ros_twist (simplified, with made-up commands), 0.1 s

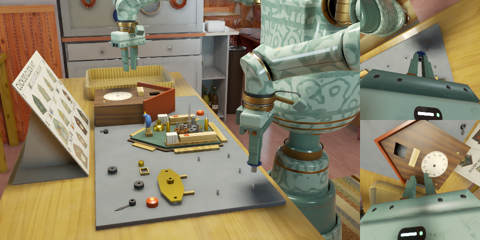R 539 -249 175, 0 0 -100, 83 56 0, 21. L 313 311 83, 0 0 -100, 63 78 1, 11. Base. Camera 641 1027 475, -20 -91 -36, -98 21 -1

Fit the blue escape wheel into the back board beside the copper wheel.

right_twist: {linear: {x: 0.000, y: 0.000, z: 0.000}, angular: {x: 0.00, y: 0.00, z: 0.00}}
right_gripper: {position: 0.021}
left_twist: {linear: {x: 0.070, y: -0.199, z: 0.061}, angular: {x: 0.00, y: 0.00, z: 0.00}}
left_gripper: {position: 0.000}
cmd_vel: {linear: {x: 0.000, y: 0.000}, angular: {z: 0.00}}
